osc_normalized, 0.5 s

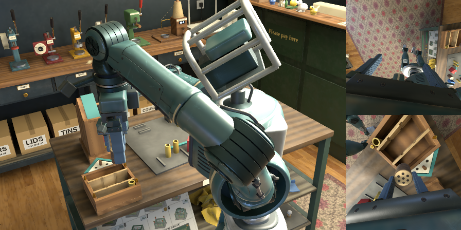R 411 -331 160, 0 0 -100, 99 -12 0, 46. L 328 228 535, 0 0 -100, 0 -100 0, 110. Base. Camera 257 877 935, -5 -88 -48, -100 9 -5

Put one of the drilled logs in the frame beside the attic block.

[0.025, 0.040, -0.057, 0.000, 0.000, 0.000, 0.33, 0.000, 0.000, 0.000, 0.000, 0.000, 0.000, -1.00, 0.000, 0.000, 0.000]
